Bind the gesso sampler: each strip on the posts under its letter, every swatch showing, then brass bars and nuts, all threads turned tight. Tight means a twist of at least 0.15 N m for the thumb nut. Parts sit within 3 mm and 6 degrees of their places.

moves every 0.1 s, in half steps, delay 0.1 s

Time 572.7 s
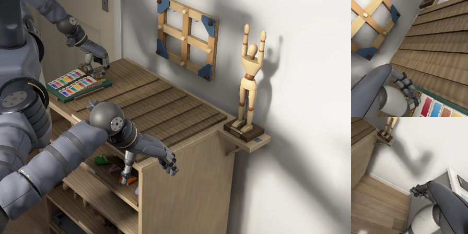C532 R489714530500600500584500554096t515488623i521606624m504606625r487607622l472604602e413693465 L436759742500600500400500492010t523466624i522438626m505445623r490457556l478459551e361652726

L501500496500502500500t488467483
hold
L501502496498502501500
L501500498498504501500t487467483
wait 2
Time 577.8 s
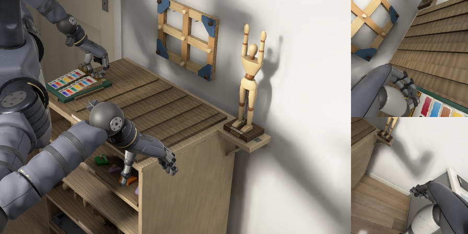C532 R489714530500600500584500554096t515488623i521606624m504606625r487607622l472604602e413692465 L436759742500600500400500494010t519466623i526439625m505445624r489457556l478458551e361653727

hold
Lt495473488i495515494m500509496
L503498497t497489496i498506498m500504498
Lt501501500i500499500m501500500
L501496498t501502500i501498500m500498500
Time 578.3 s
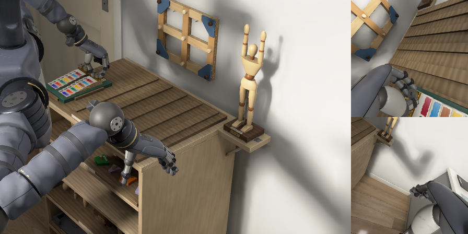C532 R489714530500600500584500554096t515488623i521606624m504606625r487607622l472604602e413692465 L436759742500600500400500494011t518468624i526439625m504444624r489457556l478458551e361653726

L501496498t500502500i501497500m500497500
Lt499503500i500496500m500496500
Lt498507500i499494500m501489500r500500503l500501501
Lt497506500i498495500m501488500r500502506l501502505
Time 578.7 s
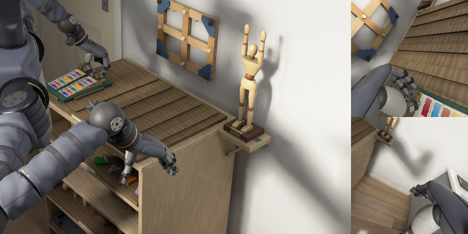C532 R489714530500600500584500554096t515488623i521606624m504606625r487607622l472604602e413692465 L436759742500600500400500494020t519471624i527434625m505440624r489457556l478458551e361652726

L500500500500496500500t497502501i498499500m501492501r500501503l500502504
L500500500502464499500i498501500m501499501r500502505l501501506
L500500500500428500500r500501504
L502500499500408500500t499499500m500502500r501502503l501501504
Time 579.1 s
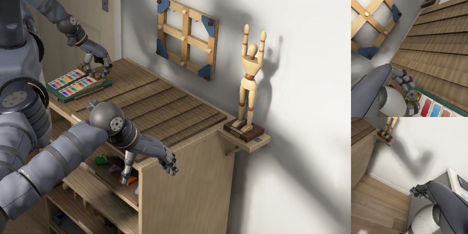C532 R488714530500600500584500554096t515488623i521606624m504606625r487607622l472604602e413692465 L436759742500600500403500476029t516475625i524432625m506430625r490459563l478461557e368646725

L502500499500398500500r500500502l500500502
L498502499500422500500m500501500l500500501
L496502499501464502500r500500501
hold
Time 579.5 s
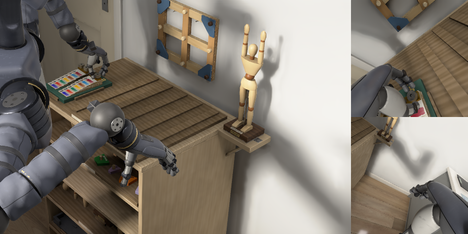C532 R489714529500600500584500554096t515488623i521606624m504606625r487607622l472604602e413692465 L436759741500600499435500424027t515474625i524432625m506432625r490460565l478461560e382641725

L499500502
Lt500498500m500501500
Lt500494500i500505500m500505500
hold
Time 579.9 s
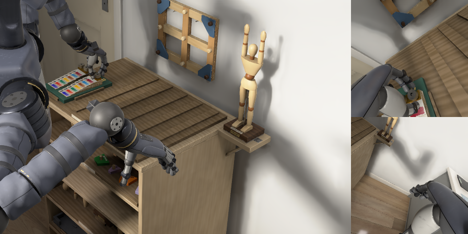C532 R489714530500600500584500554096t515488623i521606624m504606625r487607622l472604602e413692465 L436759742500600499436499423026t515473625i524433625m506433625r490460566l479461560e382641725

L500500500502502499500t500495500i500505500m500505500
Lt500500499i500505500m500505500
L500500500500502500500i500501500m500505500
Lt500489497i499504498m500504498
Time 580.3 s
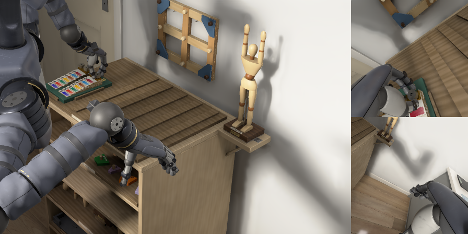C532 R489714530500600500584500554096t515488623i521606624m504606625r487607622l472604602e413692465 L436759742500600500435500424018t515471624i524438626m506439626r490460566l479461560e381641725

L500500500t502474491i498510496m500509495r500499498l500500498
L500498500500502500500t503470489i498513496m499511494r500500497l501500497
L501498502500510500500r500500497
L502498501500524500500t502471488i497514495m500512494r500500497l501499497e482500497
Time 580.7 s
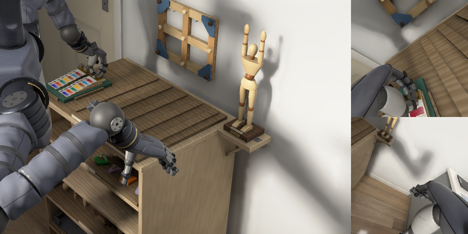C532 R489714530500600500584500554096t515488623i521606624m504606625r487607622l472604602e413692465 L436759742500600500433500425013t516467624i524439625m505440625r490460563l479461557e381641725

L502500501499532498500t502468486i497516494m500513494r500500497
L502500501499534498500t502465483i497518492m500514493r500500497l500500498
L502500499500534500500t501463482i497519492r500500497l500500498
L504500499500536500500l500500498
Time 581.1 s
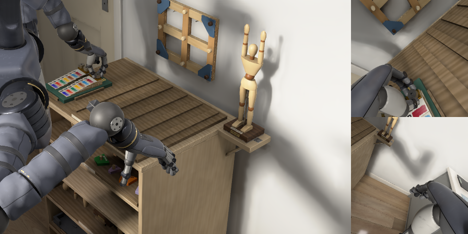C532 R488714530500600500584500554096t515488623i521606624m504606625r487607622l472604602e414693465 L435759742500600500419500442012t519468624i524438625m505443624r490460560l479460554e374643725

L504500499500536500500t500463482m500511494r500499498l500499498
L505500494500536500500
L505500494500534500500i496521491m500508496r500499498l500499498
L505500494500536500500
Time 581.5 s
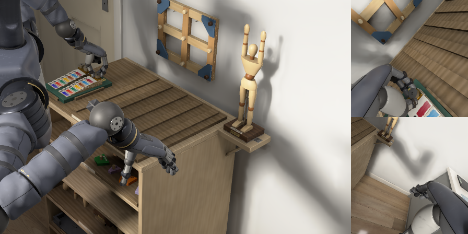C532 R488714530500600500584500554096t515488623i521606624m504606625r487607622l472604602e414693465 L435759743500600500407500464010t516466624i524437626m506446622r490459558l479459552e367647725

L504500493498536501500i497523491m500505497r499499499l500499499
L506502492498536501500
L506502492500528500500
Lt499464482i496524490m500503499r500499499
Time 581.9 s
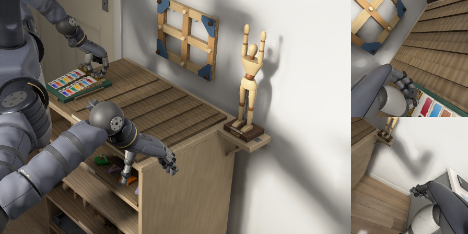C532 R488714530500600500584500554096t515488623i521606624m504606625r487607622l472604602e414693465 L435759743500600501401500489009t519466624i524436626m506448622r490458556l478458551e362652726

L504500491498506501500
hold
L506502492498504501500
Lt498465482m500502498r500499500
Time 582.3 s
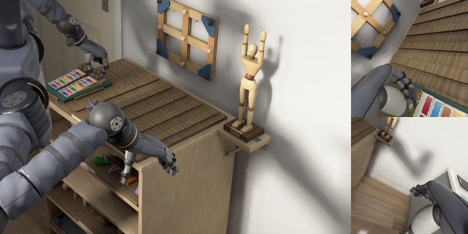C532 R489714530500600500584500554096t515488623i521606624m504606625r487607622l472604602e414693465 L435759743500600501400500491009t518466624i521436626m506448622r490457556l478458551e362652726

hold
L504502493498504499500
L504500493
L506500492500504500500t497465482i499525489m500501500
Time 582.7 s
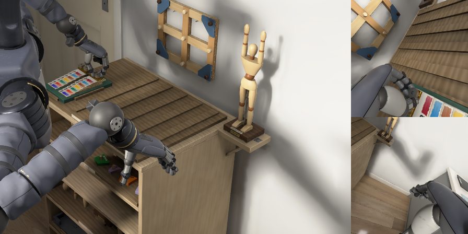C532 R489714530500600500584500554096t515488623i521606624m504606625r487607622l472604602e414693465 L435759743500600500400500493009t518466624i521436626m505447622r490457556l478458551e361653726

hold
hold
hold
Lt498467484i502526489
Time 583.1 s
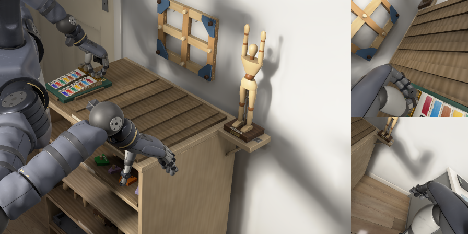C532 R488714530500600500584500554096t515488623i521606624m504606625r487607622l472604602e414693465 L435759743500600500400500494010t517466624i519436625m505448622r490457556l478458551e361653726

Lt497483494i502513496
L504498493t500501500i499500500m500499500
Lt500501500i499498500m500498500
L504496493t500502500i499497500m500497500
Lt499502500i499496500m500495501
Lt498507500i501493500m500488502r500502502l500501502
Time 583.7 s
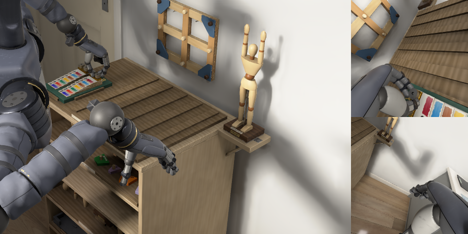C532 R489714530500600500584500554096t515488623i521606624m504606625r487607622l472604602e413693465 L436759742500600500400500494018t517471625i518432626m505444623r490457556l478458551e361652726

Lt498507499i502496500m501486502r500501504l501502503
Li504500500m501485502r500503504l501502506
Lt499501500i503503500m501494501r500501505l500501503
Li503502500m501500501r500500504
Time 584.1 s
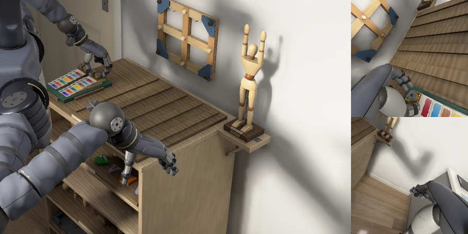C532 R489714530500600500584500554096t515488623i521606624m504606625r487607622l472604602e413693465 L436759742500600500400500494033t516477624i522430626m506429625r490460562l478460556e361652726

Lr500500504l500500502
L498500501r500500502
Li501500500r500500502
Lr500500502l501500502
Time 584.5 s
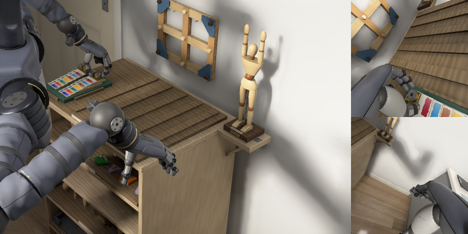C532 R489714530500600500584500554096t515488623i521606624m504606625r487607622l472604602e414693465 L436759742500600500400500494031t515476624i523430626m506430626r490459565l478460558e361652726

hold
hold
L500494500
L500488500
L499482498
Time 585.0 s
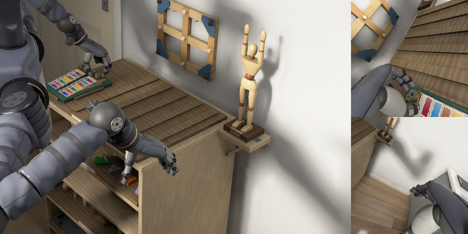C532 R489714530500600500584500554096t515488623i521606624m504606625r487607622l472604602e414693465 L436758742500600500400500494031t515476624i524430626m506430626r490459566l479460559e361651726

L499476498500502500500e491490490
L500470500500512500500
L498468501500520500500
L498478501500514500500
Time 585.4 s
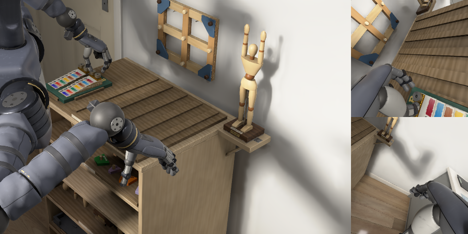C532 R489714530500600500584500554096t515488623i521606624m504606625r487607622l472604602e414693465 L435752742500600500400500502031t515476624i524430626m506430626r490459566l479460559e358650723

L500492500500506500500
hold
hold
hold
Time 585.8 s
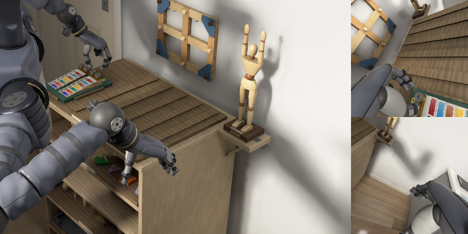C532 R489714530500600500584500554096t515488623i521606624m504606625r487607622l472604602e413693465 L435751742500600500400500505031t515476624i524430626m506430626r490459566l479460559e357650723

hold
hold
L502500499
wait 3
L496482499500516500500t500508500i500492500m500492500
L489464499500532500500t500517500i500483500m500483500
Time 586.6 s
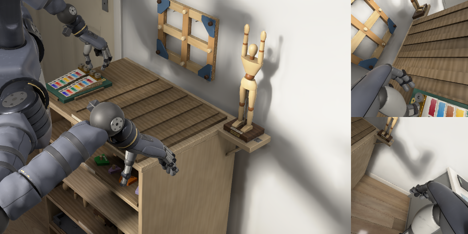C532 R489714530500600500584500554096t515488623i521606624m504606625r487607622l472604602e413693465 L436750742500600500400500506031t515476624i524430626m506430626r490459566l479460559e356650723

L485456498500542500500t500523500i500477500m500477500
L482458495500546500500t500523500i500475499m500475499
L480460495498546501500t500521498m500480499
L478464496498546501500
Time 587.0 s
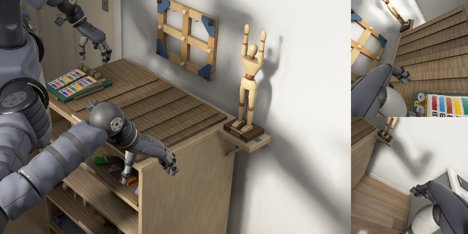C532 R489714530500600500584500554096t515488623i521606624m504606625r487607622l472604602e413693465 L432741741500600501407500538087t515503625i524401626m506402626r490459566l479460559e351652721

L480466495500544500500i500495499m500495500e490516503
L480470495500542500500
L480476495498536501500
L484480496498530501500
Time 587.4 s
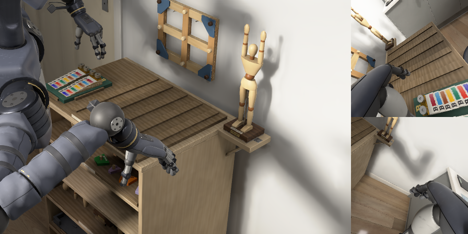C532 R489714530500600500584500554096t515488623i521606624m504606625r487607622l472604602e413692465 L427733740500600500426500568096t515512623i524394624m506394625r490459566l479460559e350655722

L489484497500520500500
L491490498501510502500
L496494499
hold
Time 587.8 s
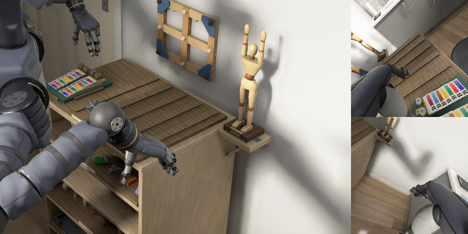C532 R489714530500600500584500554096t515488623i521606624m504606625r487607622l472604602e413692465 L425731740500600500433500575096t515513623i524394624m506394625r490459566l479460559e350655722

L500500500
hold
hold
hold
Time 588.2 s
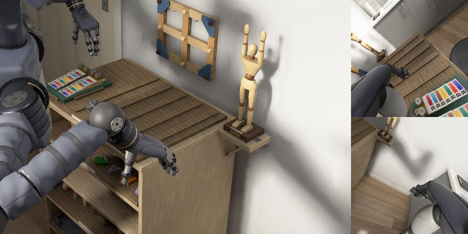C532 R489714530500600500584500554096t515488623i521606624m504606625r487607622l472604602e413692465 L425731740500600500433500575096t515512623i524394624m506394625r490459566l479460559e350655722

hold
hold
hold
hold
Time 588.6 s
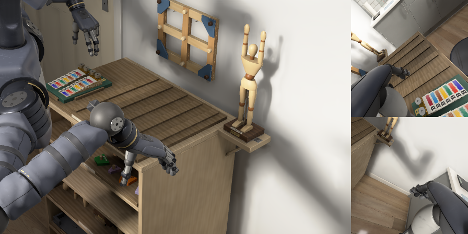C532 R489714530500600500584500554096t515488623i521606624m504606625r487607622l472604602e413692465 L425731740500600500433500574096t515512623i524394624m506394625r490459566l479460559e350655722

done
